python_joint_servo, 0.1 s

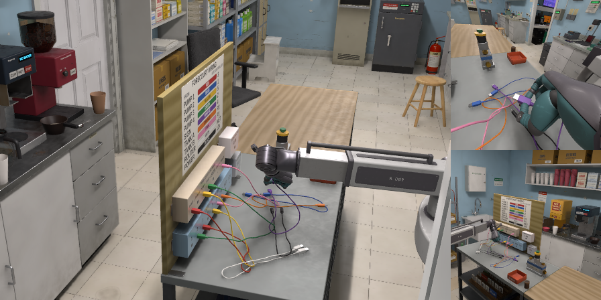R joints -11 94 135 -44 -109 149, 650 -36 140, 35 -35 -87, -72 -69 -2, 0, tips 18 35 104, 19 58 103, 7 32 70, -8 28 64, -17 31 57. Torso joints 628. Base. Camera 367 1699 1028, 24 -89 -40, -96 -27 2
arm.servo_j([-0.195, 1.636, 0.135, -0.762, -1.909, 2.596])
arm.gripper.move(0.000)
arm.move_thumb(0.018, 0.035, 0.104)
arm.move_index(0.019, 0.058, 0.103)
arm.move_middle(0.007, 0.032, 0.070)
arm.move_ring(-0.008, 0.028, 0.064)
arm.move_little(-0.017, 0.031, 0.057)
torso.move(0.628)
base.move(0.000, 0.000, 0.000)

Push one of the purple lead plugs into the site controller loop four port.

arm.servo_j([-0.271, 1.657, 0.139, -0.780, -1.875, 2.536])
arm.move_thumb(0.021, 0.053, 0.092)
arm.move_index(0.023, 0.041, 0.091)
arm.move_middle(0.007, 0.032, 0.071)
arm.move_ring(-0.008, 0.028, 0.062)
arm.move_little(-0.016, 0.031, 0.058)
